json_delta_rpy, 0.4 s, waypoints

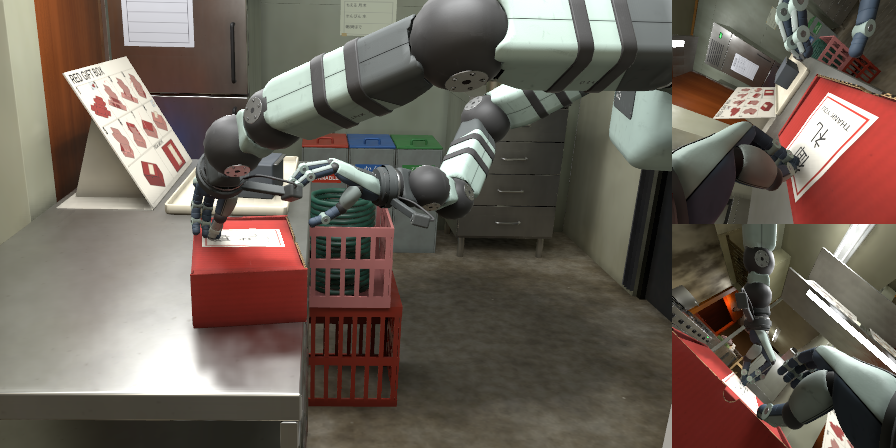R 558 86 966, 72 44 -53, 47 25 85, 43, tips 13 10 105, 17 66 105, 3 66 105, -11 66 102. L 672 161 937, 26 -11 -96, -45 86 -22, 0, tips 11 -36 102, 18 -40 105, 3 -42 105, -11 -42 102. Base. Camera 305 986 1244, 21 -93 -31, -97 -23 2

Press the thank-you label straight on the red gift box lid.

{"right": {"position": {"x": -34.3, "y": -54.2, "z": 27.2}, "rotation": {"roll": -6.6, "pitch": 6.9, "yaw": 12.9}, "grip": 0.55, "thumb": {"thumb_x": 0.0, "thumb_y": -0.5, "thumb_z": 0.0}, "index": {"index_x": 0.0, "index_y": 1.7, "index_z": 0.0}, "middle": {"middle_x": 0.0, "middle_y": 1.4, "middle_z": -0.1}, "ring": {"ring_x": 0.0, "ring_y": 1.3, "ring_z": 0.0}}, "left": {"position": {"x": -25.3, "y": -10.6, "z": 12.8}, "rotation": {"roll": 0.2, "pitch": 0.2, "yaw": 0.0}, "thumb": {"thumb_x": 2.2, "thumb_y": -5.3, "thumb_z": -0.2}, "index": {"index_x": -1.0, "index_y": 2.2, "index_z": -1.1}, "middle": {"middle_x": 0.2, "middle_y": 1.0, "middle_z": -0.5}, "ring": {"ring_x": 0.0, "ring_y": 0.1, "ring_z": 0.0}}, "base": {"forward": -0.1, "left": 0.1, "turn_left": 0.0}}
